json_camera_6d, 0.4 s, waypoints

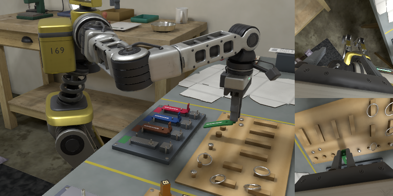R 235 45 849, 1 92 38, -46 35 -82, 14. L -138 -395 1340, 0 92 39, 26 37 -89, 110. Base. Camera 457, 0 -92 -39
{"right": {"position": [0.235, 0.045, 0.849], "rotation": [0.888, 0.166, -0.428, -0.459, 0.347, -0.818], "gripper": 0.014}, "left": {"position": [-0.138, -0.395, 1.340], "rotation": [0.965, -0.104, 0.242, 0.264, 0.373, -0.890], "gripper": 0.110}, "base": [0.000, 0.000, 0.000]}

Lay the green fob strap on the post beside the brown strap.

{"right": {"position": [0.070, 0.059, 0.821], "rotation": [0.888, 0.175, -0.425, -0.460, 0.348, -0.817], "gripper": 0.009}, "left": {"position": [-0.138, -0.395, 1.340], "rotation": [0.965, -0.104, 0.242, 0.263, 0.373, -0.889], "gripper": 0.110}, "base": [0.000, 0.000, 0.000]}
